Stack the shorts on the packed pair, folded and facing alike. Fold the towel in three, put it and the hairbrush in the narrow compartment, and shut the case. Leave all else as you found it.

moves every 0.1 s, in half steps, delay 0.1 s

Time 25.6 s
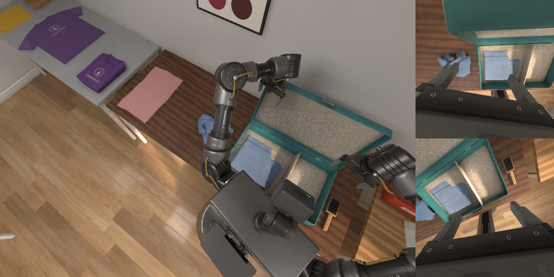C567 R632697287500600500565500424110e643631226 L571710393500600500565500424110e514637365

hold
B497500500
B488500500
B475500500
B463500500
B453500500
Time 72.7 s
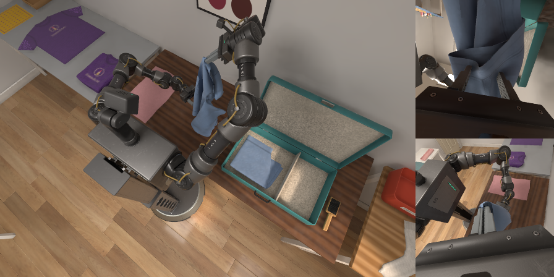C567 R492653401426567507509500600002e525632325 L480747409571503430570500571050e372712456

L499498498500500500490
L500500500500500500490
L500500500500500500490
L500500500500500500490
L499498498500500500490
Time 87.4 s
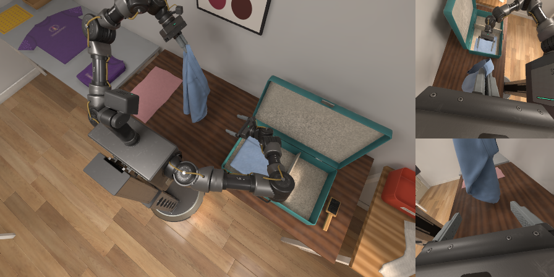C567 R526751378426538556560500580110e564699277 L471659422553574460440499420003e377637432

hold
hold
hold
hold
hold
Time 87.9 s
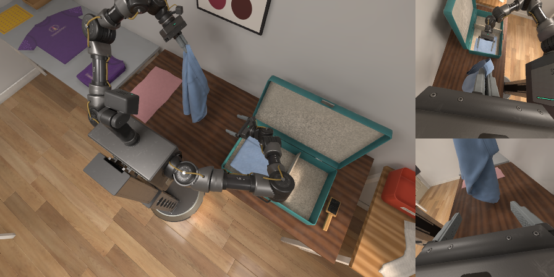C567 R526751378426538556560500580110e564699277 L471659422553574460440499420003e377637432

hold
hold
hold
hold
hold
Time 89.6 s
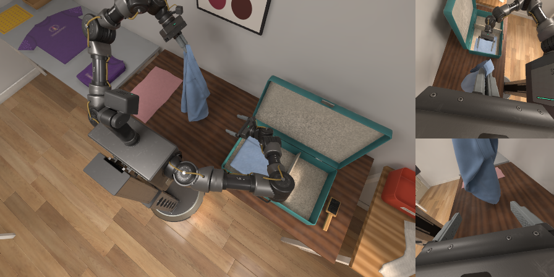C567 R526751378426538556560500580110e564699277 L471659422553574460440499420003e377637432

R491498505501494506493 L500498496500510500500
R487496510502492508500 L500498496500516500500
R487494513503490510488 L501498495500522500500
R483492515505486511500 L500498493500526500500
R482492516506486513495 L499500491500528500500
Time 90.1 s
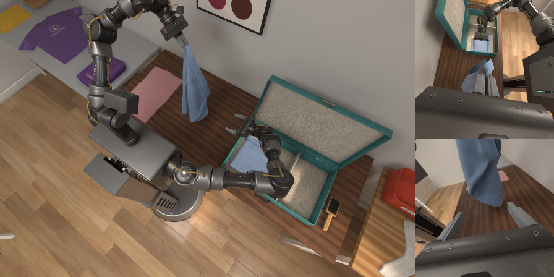C567 R523750380419531550553502584098e565701282 L471659420546575452429500430003e382634427

R482492516506486513500 L498500492502528499500
R483492515507486515495 L498500492502528499500
R482492516507486515500 L498498492503528501500
R481494514506486513494 L499498494501528502500
R481492514507486512500 L500498493500528500500
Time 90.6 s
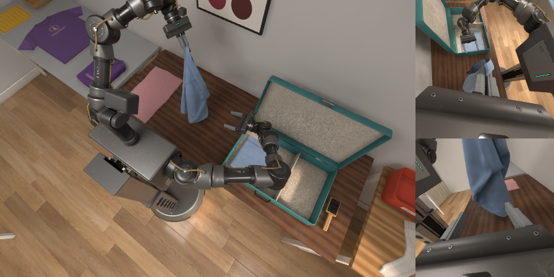C567 R519749384411519541542503591082e565706291 L471659419533576444414500450003e390630419

R483492515506486513495 L499500494500528500500
R483492515506486513500 L497500495500528500500
R482492516506486513495 L497500495500528500500
R483492515506486513500 L497498495500528500500e524506493
R483492515506486513495 L499500494500528500500
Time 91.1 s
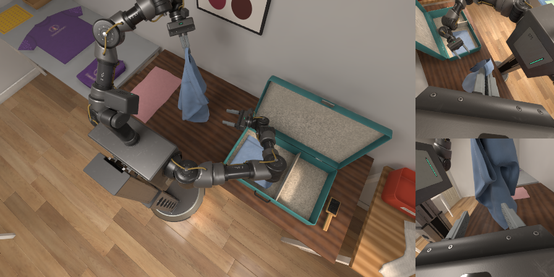C567 R515747388405508531531503595072e564710298 L470659417520576438405500470003e396630416

R483492515506486513500 L499500494500528500500e520510502
R482492516506486513495 L499500494500528500500e519514505
R483492515506488513500 L498498497500526500500
R485492514506488513500 L496498498500524500500e519516505
R489494509503490510500 L498500497500520500500
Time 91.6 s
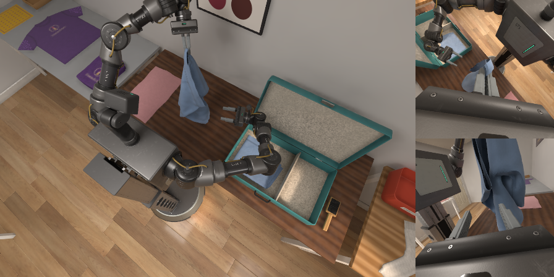C567 R511745392402495518518501598062e561719309 L470659416503576436400500496003e403633416

R491496505502492508500 L498500497500516500500e511512507
hold
R498498501501500502497
R498498501500500500497
hold
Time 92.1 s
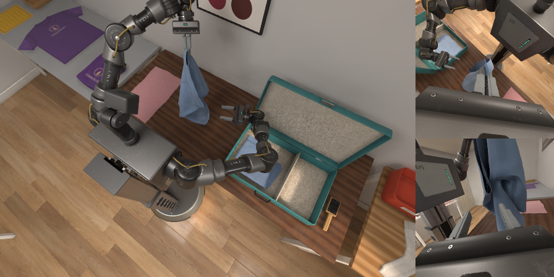C567 R510744393402491515515500599062e560722312 L470660416498577436400500503003e404634416

R499500498
L500498500
hold
hold
hold
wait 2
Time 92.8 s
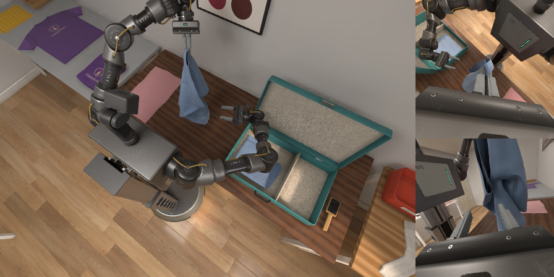C567 R509744393402491515515501599059e560722312 L470660416498576436400500503003e404634416

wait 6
R498498501
R491494505
R481488511501498502500
R468482517502496503500
R459478520500494504500
R453476524501494506500
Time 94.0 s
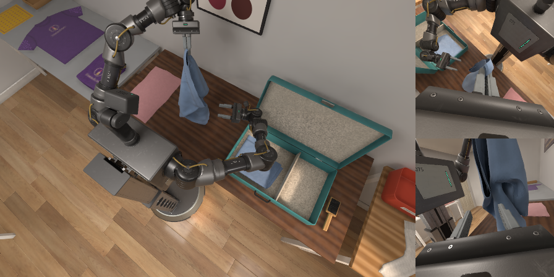C567 R504741396401489512512500599059e559722315 L470660416498576436400500503003e404634416

R451478523501494506500
R451482520501496506500
R452484517500496504497
R450486514500496504500
R448488511
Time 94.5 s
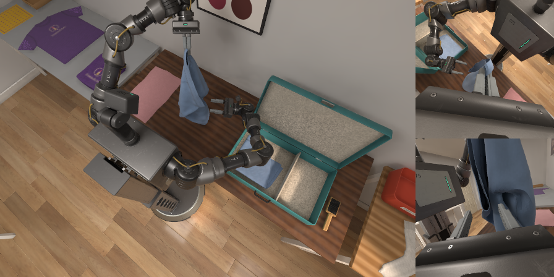C567 R493737400402485508508500600059e556725321 L470660416498576436400500503003e404634416

R445490505501498502500
R444492501501498502496e495498515
R452494499
R468498498
R483498499
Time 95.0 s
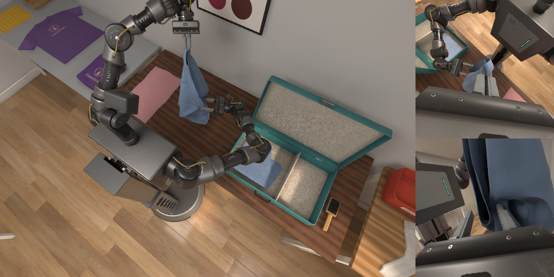C567 R480735401402483506507500600052e554725325 L470660416498576436400500503003e404635416

hold
hold
hold
R500500500
R500500500500500500487
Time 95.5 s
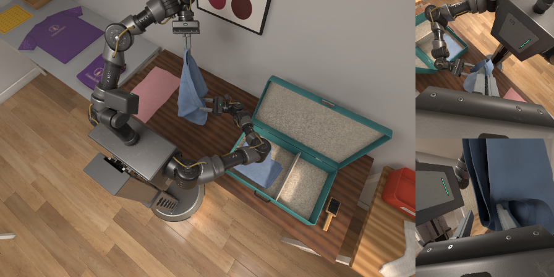C567 R479735401402483507507500600052e554725325 L470660416498576436400500503003e404635416

hold
hold
hold
R500500500500500500487
hold
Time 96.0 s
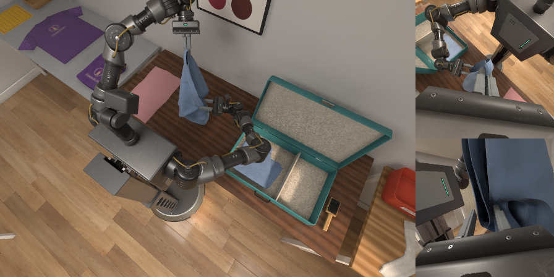C567 R479735401402483507507500600032e554725325 L470660416498576436400500503003e404635416

hold
hold
R499500498500500500490
R499500498500500500490
R499500498500500500497
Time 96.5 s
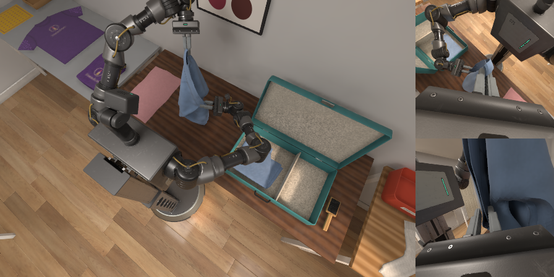C567 R479735401402483507507500600016e554725325 L470660416498576436400500503003e404635416

hold
hold
hold
R500498500500500500494
R500498500500500500494
R500500500500500500495
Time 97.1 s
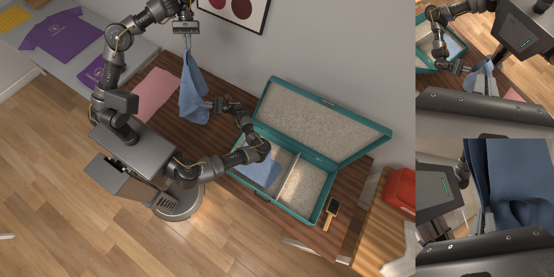C567 R479735401402483507507500600005e554725325 L470660416498576436400500503003e404635416

hold
hold
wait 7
R502490496500502496500 L494498501500496500500
R508480490499506491500 L487500506500490500500
R513468483496510486500 L478502506497484499500
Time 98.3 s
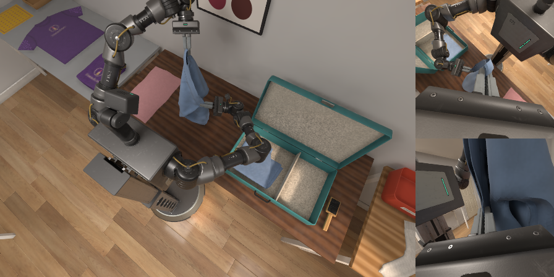C567 R480734401401484508508500600003e556723324 L470660416499576436400500501003e402634417

R514460477496510481500 L472504508496480498500
R518452475496512479500 L467504511495476499500
R519448477495514477500 L465506512496474500500
R520450479495514477500 L465508512496474500500
R519448477495514477500 L465508512496474498500
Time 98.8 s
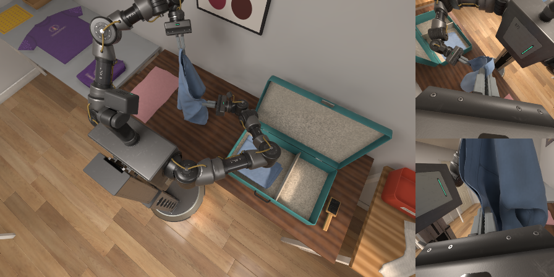C567 R483724396402500517517501598003e561710314 L463661418511574434401500484003e389631421

R519448477495514477500e514432450 L465510512496474498500
R515446479495514477500e507432454 L462512511495474499500
R512448481495514477500e503438458 L461512509496474500500
R513448483494514478500e502438457 L462514511496472500500
R511446484492514479500 L464512510496472498500
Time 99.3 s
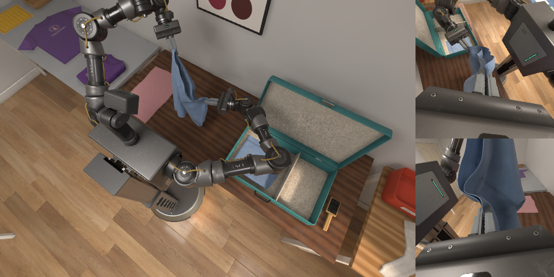C567 R488710391407522530531500595003e564691300 L453665421528572436409500459003e367634430

R510448482492514479500 L463514508496474498500
R508446483489514478500 L461516509496474498500
R508446483489514478500 L460518508496474498500
R508446486489514478500 L460520508497474495500
R508446486489514478500 L460520508497474495500
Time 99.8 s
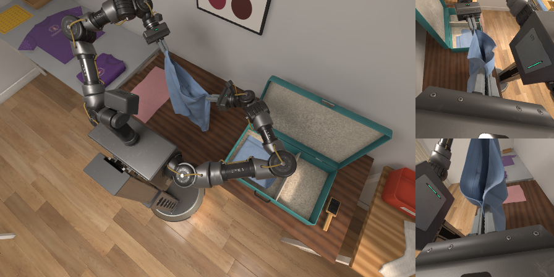C567 R491698387416539538542501591003e562680294 L445669423543569442419500441003e351641436

R507444484489514478500 L459522506496474498500
R507446484489514478500 L458522504496474498500
R506450487490512480500 L462522502496476498500
R504452491490512483500 L464522503496478498500e437534496
R502462492492510486500e477448497 L472520503496482498500
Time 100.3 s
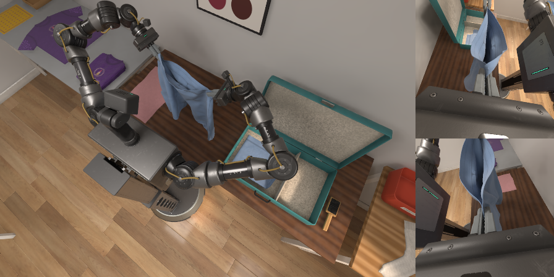C567 R493684383431559543553500585003e557663291 L434675425558566452436500423003e330654439

R500472493494508490500 L479514504499488498500
R502484496 L488506500499494498500
L497502499500498500500
L502500499
hold
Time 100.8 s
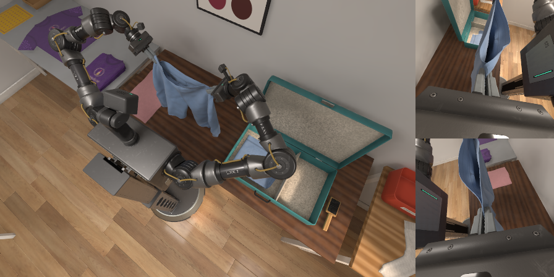C567 R493679382437564543557500582003e554657291 L430678425563564456443500418003e325657438

hold
hold
hold
R499498498
hold
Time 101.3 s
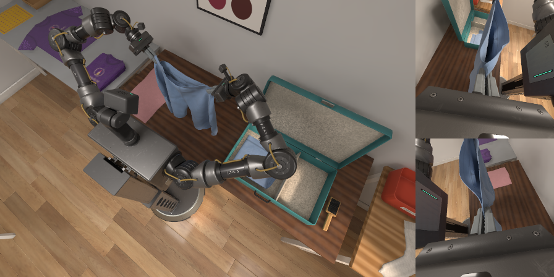C567 R493679382437564543557500582003e554657291 L430678425563564456443500418003e325657438

hold
hold
hold
hold
hold
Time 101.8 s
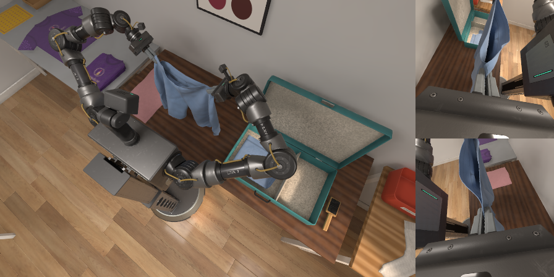C567 R493679382437564543557500582003e554657290 L431678425563565456443500418003e325657438

hold
hold
hold
hold
hold
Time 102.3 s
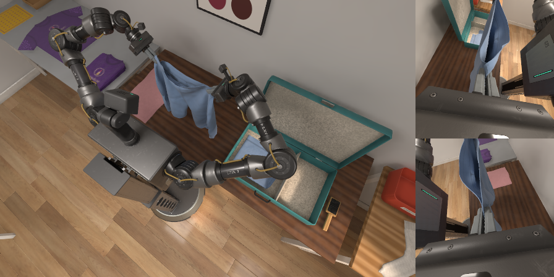C567 R493679382437564543557500582003e554657290 L431678425563565456443500418003e325657438

hold
hold
hold
hold
hold
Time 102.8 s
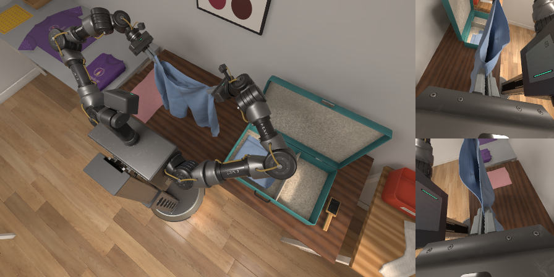C567 R493679382437564543557500582003e554657290 L431678425563565456443500418003e325657438

hold
hold
hold
hold
hold
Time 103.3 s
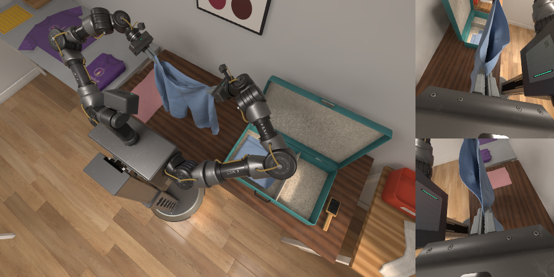C567 R493679382437564543557500582003e554657290 L431678425563565456443500418003e325657438

hold
hold
hold
hold
hold
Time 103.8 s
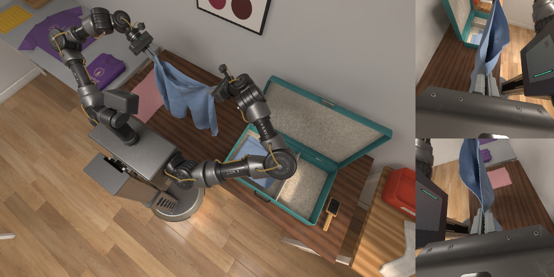C567 R493679382437564543557500582003e554657290 L431678425563565456443500418003e325657438

hold
hold
hold
hold
hold
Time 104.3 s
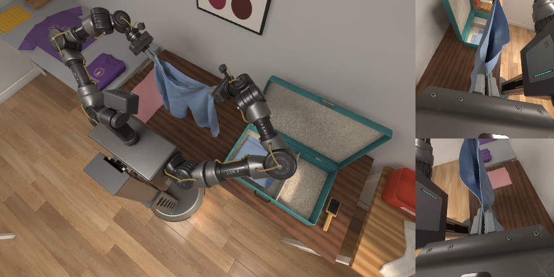C567 R493679382437564543557500582003e554657290 L431678425563565456443500418003e325657438

hold
hold
R500498500
Re497500499 Le501502497
Re496504500 L498498501e501506497
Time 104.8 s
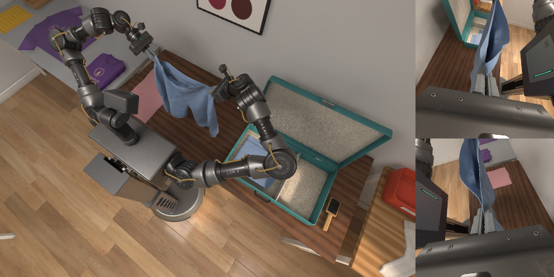C567 R493679382437564543557500582003e554657291 L431678425563565456443500418003e325657438

Re494508501 Le502510496
Re494512501 Le504512495
Re492514502 Le505514492
Re490516503 Le506516491
Re488518503 Le508518490
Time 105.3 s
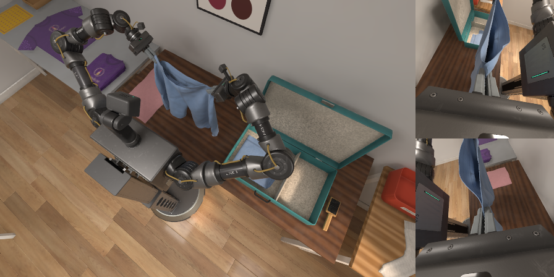C567 R493679382437564543557500582003e553660291 L430678426563564456443500418003e326659437

R500496500e486520504 L499496498e510518489
Re486520504 Le512520488
Re486520504 Le512518488
Re484520505 Le511518487
Re484520505 Le512518486
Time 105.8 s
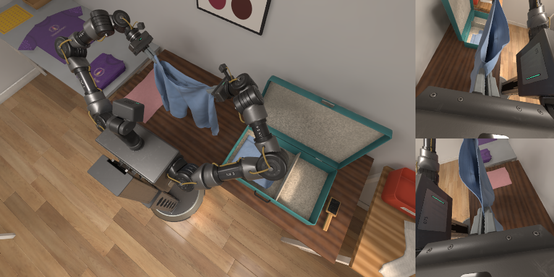C567 R493679382437564543557501582003e550664291 L430677425563565456443500418003e328664434

Re483520506 Le512518486
Re481520504 Le514518484
Re480518505 L500500500e515516482
Re480518505 Le515516482
R499500498e481516504 Le513512483
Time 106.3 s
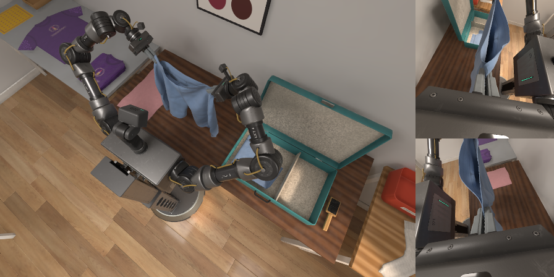C567 R493679382437564543557500582003e545669293 L430677426563564456443500418003e331668431

Re485512502 Le510510485
Re488510503 Le509508488
R500500500e489508502 Le506508491
Re493506500 L500502500
hold
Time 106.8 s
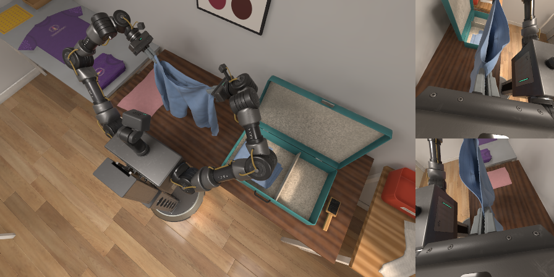C567 R493679382437564543557500582003e542673293 L430677426563564456443500418003e334671427

hold
hold
R500502496 L498500497
R493500485 L488500488
R485500472 L475500478
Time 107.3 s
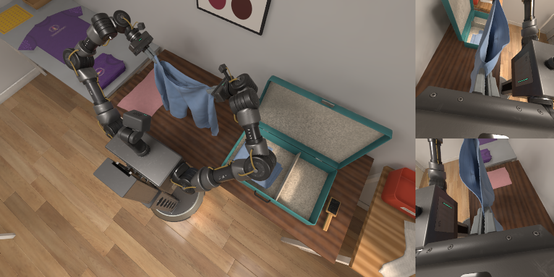C567 R493679381437564543557501582003e542673293 L430678425562565456442500418003e334672427

R473500456503500501500 L459500464499500498500
R466502444 L447502455498500497500
R461506435502500503500 L443506448498498497500
R460508433502500503500 L442510444
R460512433 L446512442497500499500e444544501
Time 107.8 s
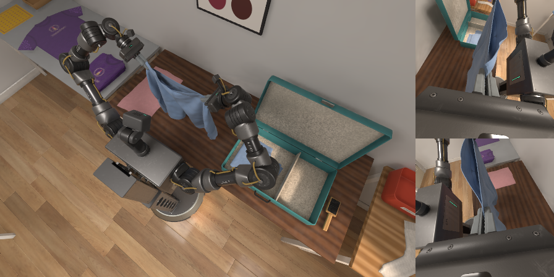C567 R485680370436563545557500582003e545678286 L419679415564563456443501418003e324678428

R457514430501498502500 L448514438497500499500e448544499
R453518426 L447520432e448548499
R449526423 L444528427e451550500
R453534426 L446534430500502500500e452550499
R462540437 L455540441
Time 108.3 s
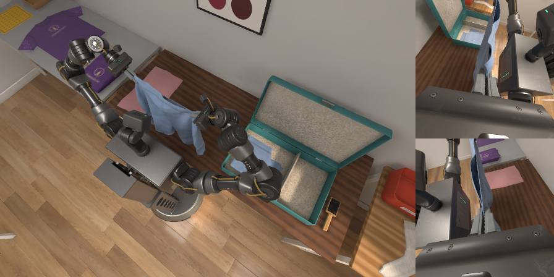C567 R473685352436562545557499582003e549685277 L407684398565562456444500417003e311689428

R478544460 L471546464499502503500
R493550485497500499500 L488550488500502504500
R511556510495500496500e507514496 L506556513502500508500
R523562526494500494500e507512503 L516562530505500509500
R532568537496500493500e507512515 L525568541505500509500
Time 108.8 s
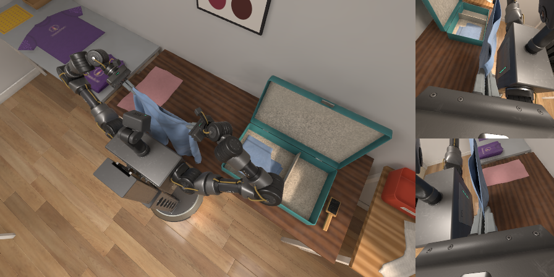C567 R470698347437564544557500582003e552691273 L403696393564564456444500417003e305698428

R537574545495500491500e512514521 L530572550505500509500
R540574551495500491500 L535574554505500509500
R541574552495502491500 L536574555505500509500
R539572549496502493500 L534572552505500509500
R537568545496500493500 L530568550507500508500
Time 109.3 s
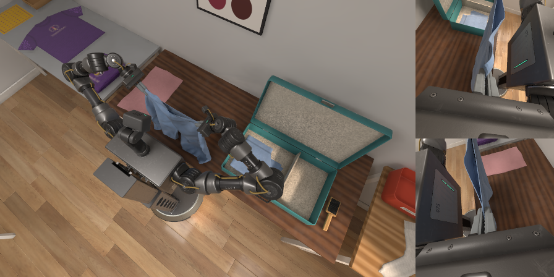C567 R478716358441570541557499582003e555694279 L411714405559569459443500418003e309700432

R536566544495500491500 L529568548507500508500e526496517
R535564542495502491500 L529566548507498508500e528494516
R536566544495502491500 L529566548506498510500e535494519
R536566544495500491500 L529564548506500510500e539496521
R537564545493500492500 L530562550508500509500e541498522
